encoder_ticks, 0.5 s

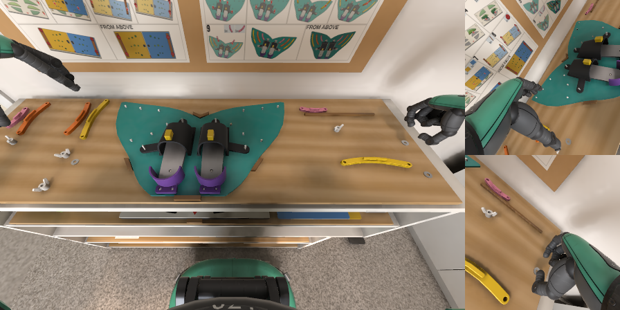R joints 101 102 -91 111 85 -52 8, 471 -470 57, -1 0 -100, 100 5 -1, 16, tips 17 25 106, 17 68 107, 6 44 74, -10 40 66, -21 39 59. L joints 27 62 24 121 86 -100 -5, 428 348 191, 0 0 -100, -85 53 0, 96, tips 15 12 123, 21 -106 124, 4 -106 125, -13 -107 122, -28 -104 102. Torso joints 175. Base. Head 0 43. Camera 172 0 387, 57 0 -82, 0 -100 0
3200,3204,1010,3308,3012,1460,2141,16,17,25,106,17,68,107,6,44,74,-10,40,66,-21,39,59,2351,2751,2324,3424,3028,910,1988,96,15,12,123,21,-106,124,4,-106,125,-13,-107,122,-28,-104,102,175,0,0,2048,2048,2536

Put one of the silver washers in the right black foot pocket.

3163,3199,977,3282,2979,1529,2163,16,17,25,106,17,68,107,6,44,75,-10,40,66,-21,39,60,2351,2751,2324,3424,3028,910,1988,96,15,12,123,21,-106,124,4,-106,125,-13,-107,122,-28,-104,102,175,0,0,2048,2048,2534
